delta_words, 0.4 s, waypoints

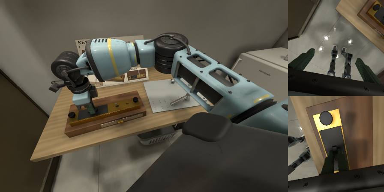R -228 359 293, 0 100 1, -33 -1 94, 11. L -291 164 21, 0 100 0, 76 0 65, 110. Base. Head -40 43. Camera 447, 0 69 73, 100 0 0

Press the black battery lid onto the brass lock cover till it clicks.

R up 2 tipright 1 open 15 L right 0 B500500500
